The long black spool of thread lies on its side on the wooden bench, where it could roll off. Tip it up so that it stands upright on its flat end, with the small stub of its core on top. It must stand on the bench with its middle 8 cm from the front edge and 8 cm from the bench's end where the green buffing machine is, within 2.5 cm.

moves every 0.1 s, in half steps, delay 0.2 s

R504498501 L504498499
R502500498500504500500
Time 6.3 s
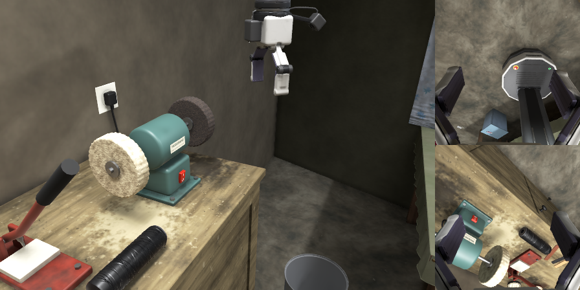C525 R521542408500600500530500405096e582467454 L512549209500600500470500595096e576453229

R498504498500510500500
R491508493500518502500
R483514489498526502500 L502500498
R478518485498534502500
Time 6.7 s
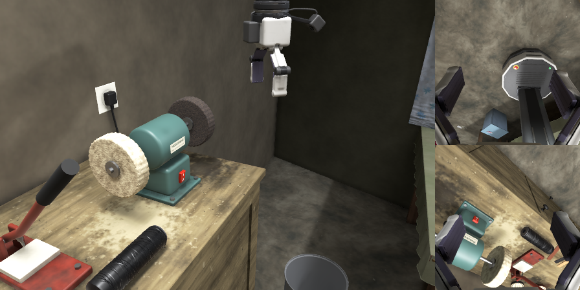C525 R520543408501600500526500403096e581465453 L512549209500600500470500595096e576453229

R472522482498540502500
R471524480498542502500
R469524479498542502500
R467524477497542504500
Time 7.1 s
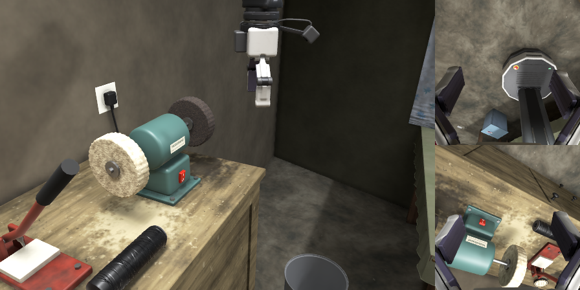C525 R515547405500600499502499400096e574456445 L512549209500600500470500595096e576453229

R467526477499542504500
R467526475499542504500
R467526475498542502500
R467526475497542504500
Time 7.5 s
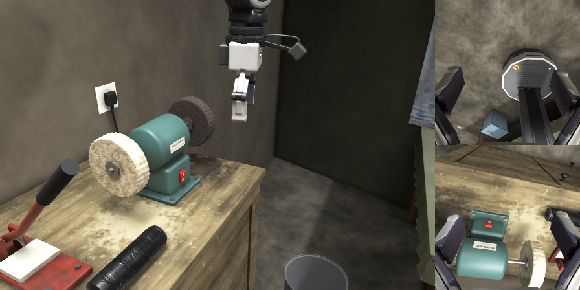C525 R507554400498600499470498404096e561448430 L512549209500600500470500595096e576453229

R467528475499542504500
R465528475499544504500
R466528473499542504500
R468526473499542504500
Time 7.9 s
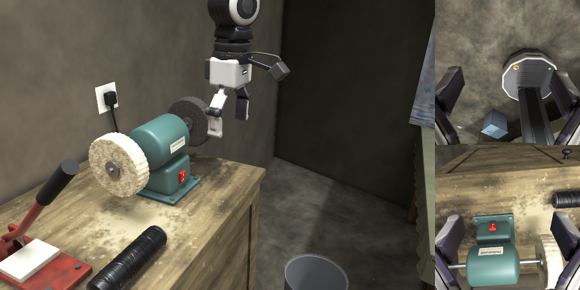C525 R501559396497600499448498415096e554447421 L512549209500600500470500595096e576453229

R468528473499542504476
R468528473499542504500
R468530473499542504500
R468530471499542506500
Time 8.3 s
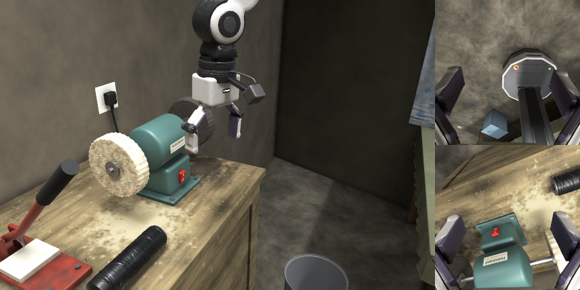C525 R493565390495600500425497434094e545449408 L512549209500600500470500595096e576453229

R468530471499542506500
R470530469497542506500
R470530469497540506500
R468532469499542504500
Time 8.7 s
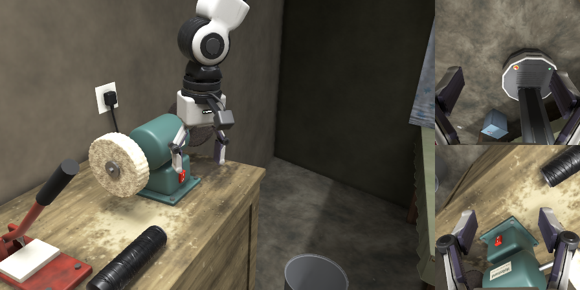C525 R486572385493600502409494458072e538454396 L512549209500600500470500595096e576452229

R468532469499542504500
R468532469497542506500
R468534469497542506500
R468534469497542506500
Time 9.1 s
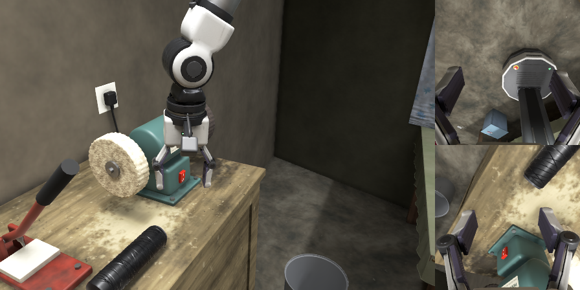C525 R479579379491600504401492486072e533461386 L512549209500600500470500595096e576452229

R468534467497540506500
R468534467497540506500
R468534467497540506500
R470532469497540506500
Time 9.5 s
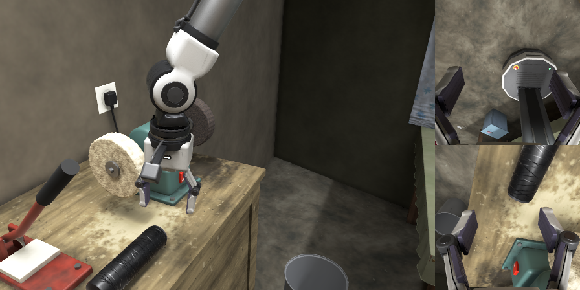C525 R472586372490599505402489514072e529470377 L512549209500600500470500595096e576452229

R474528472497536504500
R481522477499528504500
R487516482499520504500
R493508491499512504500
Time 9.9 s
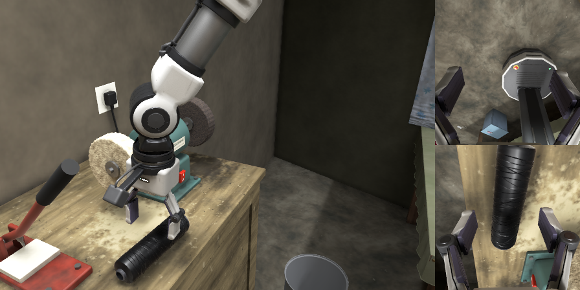C525 R466594366489599506410487541072e527482368 L512549209500600500470500595096e576452229

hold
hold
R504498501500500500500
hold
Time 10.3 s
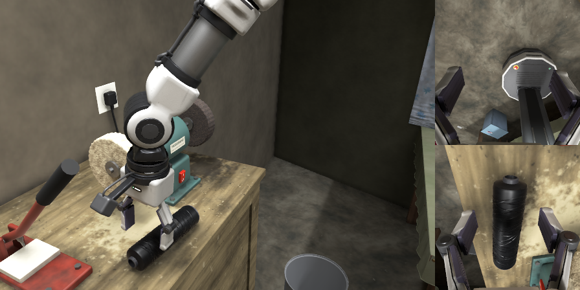C525 R464595365488599507412486546072e527484367 L512549209500600500470500595096e576452229

R504500499
R507510497503502494500
R510520501506504489500
R518530517511508481500
R523534536513510478500
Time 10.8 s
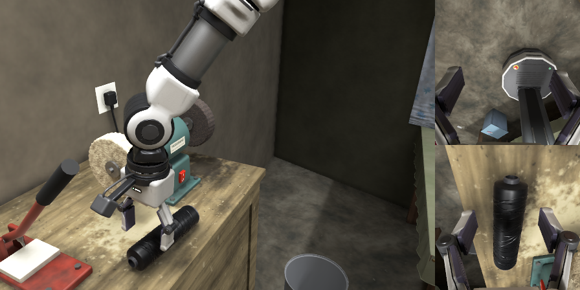C525 R465596364489599507412487547072e527485367 L512549209500600500470500595096e576452229

R527532550515512478500
R526526556513512480500
R525520552513510484500
R522518542510506487500
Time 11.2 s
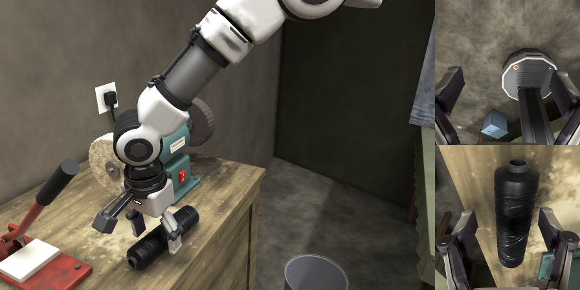C525 R468603372506598516415496552072e526499367 L512549209500600500470500595096e576452229

R516518529505504493500
R512518518503502496500
R509510509
hold
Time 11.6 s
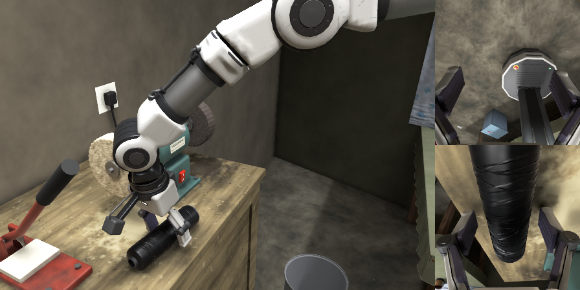C525 R471607379514597521417500556072e527505369 L512549209500600500470500595096e576452229

hold
R504496501500500500460
R504498501500500500460
R506498501500500500460
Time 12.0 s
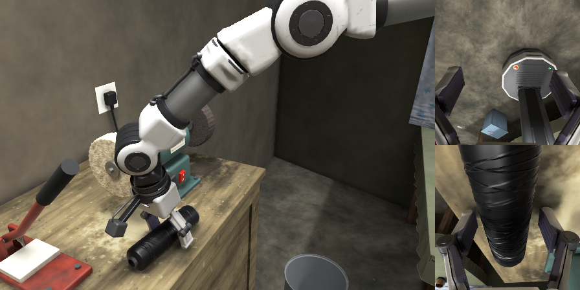C525 R472609380515597521417500556072e527507370 L512549209500600500470500595096e576452229

R504496499500500500460
R504498499500500500490
R504496499500500500490
R504496499502500502490
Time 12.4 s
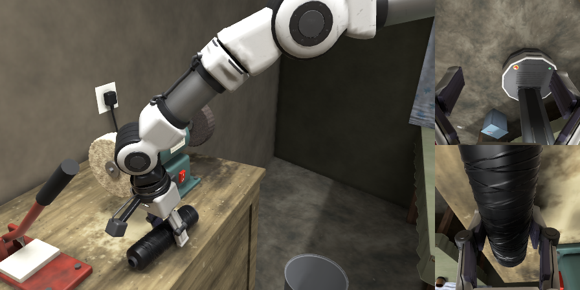C525 R472609380515597521417501556046e527508370 L512549209500600500470500595096e576452229

hold
R504496499500500500500
R506496501
hold
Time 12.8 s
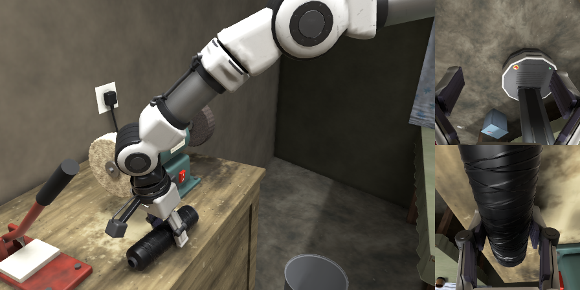C525 R472609380514597522417500556046e527508370 L512549209500600500470500595096e576452229

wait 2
R504496499
hold
R505488497500500502500
R503474492497500504500
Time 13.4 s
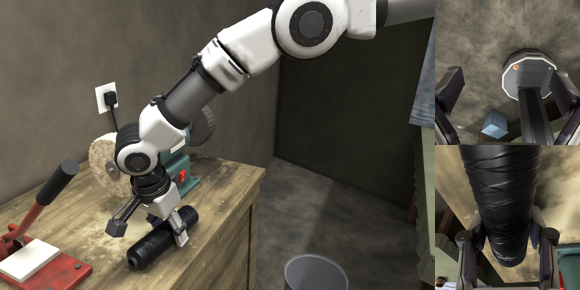C525 R472609380515597521417501556046e527508370 L512549209500600500470500595096e576452229

R504466488491498509500
R509468483482498513500
R516472488473500518500
R521474497467502519500
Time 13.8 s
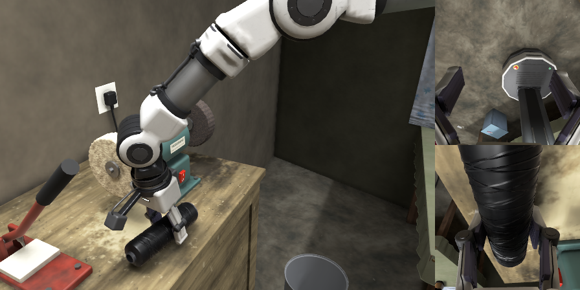C525 R472605379511598518417499555046e526501370 L511549209500600500470500595096e576452229

R528472516465504521500
R531470537465506521500
R534468560465508519500
R533466576465508517500
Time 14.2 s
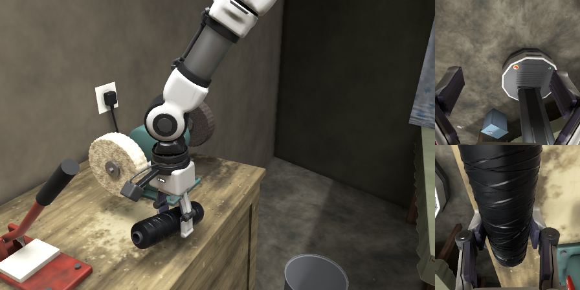C525 R476600379497600496417500556046e527485380 L512549209500600500470500595096e576452229

R534468584465506515500
R534472584465504515500
R535476580465504517500
R535478576467506521500
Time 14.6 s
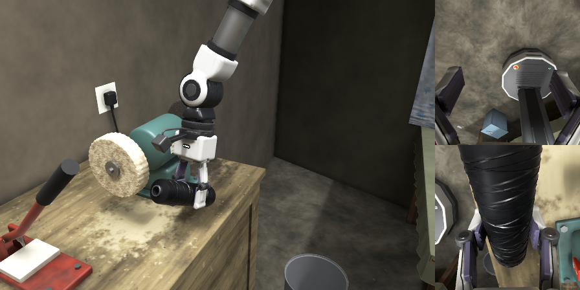C525 R482594394485595473420504560046e533477405 L512549209500600500470500595096e576452229

R534480572466506523500
R533482565468506524500
R533484562470508524500
R536488558470510524500
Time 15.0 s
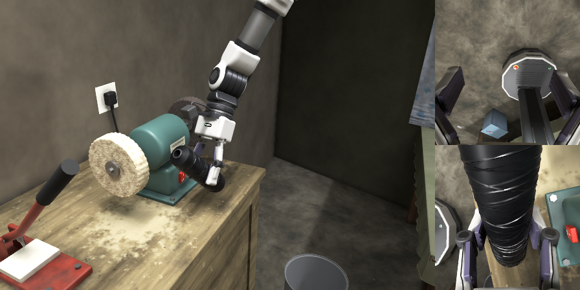C525 R488590411469581451422508562046e550480434 L512549209500600500470500595096e576453228

R537490554470510524500
R539492550470510524500
R539494548470512524500
R539494550470516524500
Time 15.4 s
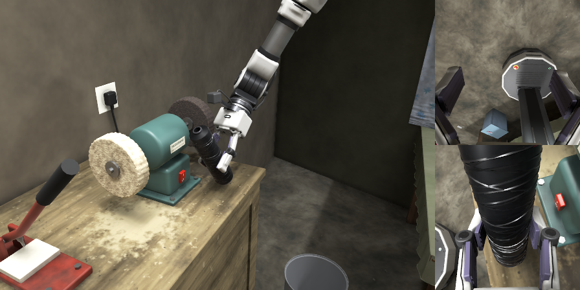C525 R494589421455566440425508565046e560486445 L512549209500600500470500595096e576453228

R534492556474518526500
R530492559480520527500
R525494560486520528500
R520494558490520527500
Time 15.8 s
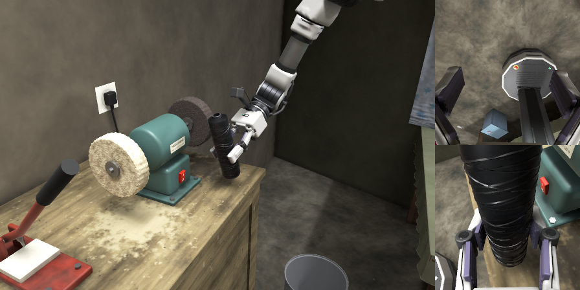C525 R501589432439544435430509571046e567494450 L512549209500600500470500595096e576453228

R513498546495514521500
R507504531498510516500
R504508515499506510500
hold
